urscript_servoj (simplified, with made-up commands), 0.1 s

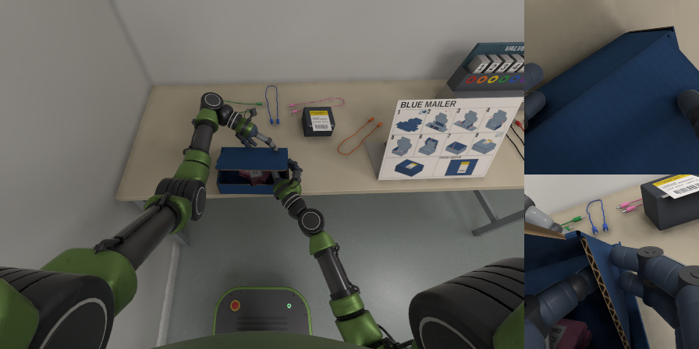R joints -18 -18 112 75 -18 30, 556 -84 915, 98 -6 -18, -9 -98 -18, 3, tips 0 -11 142, 12 7 143, -12 11 145. L joints -5 40 54 71 -107 72, 648 -3 892, -4 -55 -84, -50 -71 49, 102, tips 0 60 146, 12 -58 147, -12 -59 147. Torso joints 585. Base. Head 0 58. Camera 103 0 1576, 53 0 -85, 0 -100 0
right: servoj([-0.3128, -0.3219, 1.9581, 1.3066, -0.3228, 0.5313])
right: rq_move(249)
right: set_thumb([0.000, -0.011, 0.142])
right: set_index([0.012, 0.007, 0.143])
right: set_middle([-0.012, 0.011, 0.145])
left: servoj([-0.0839, 0.6902, 0.9432, 1.2414, -1.8731, 1.2641])
left: rq_move(49)
left: set_thumb([0.000, 0.060, 0.146])
left: set_index([0.012, -0.058, 0.147])
left: set_middle([-0.012, -0.059, 0.147])
set_torso([0.585])
set_base([0.000, 0.000, 0.0000])
set_head([0.0016, 1.0136])

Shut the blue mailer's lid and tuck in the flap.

right: servoj([-0.3092, -0.3656, 1.9916, 1.3365, -0.3230, 0.4992])
right: rq_move(223)
right: set_thumb([0.000, -0.020, 0.144])
right: set_index([0.012, 0.017, 0.145])
right: set_middle([-0.012, 0.019, 0.146])
left: servoj([-0.0845, 0.6878, 0.9477, 1.2399, -1.8737, 1.2645])
left: rq_move(51)
left: set_middle([-0.012, -0.059, 0.146])
set_base([0.000, 0.000, -0.0002])
set_head([-0.0008, 1.0125])
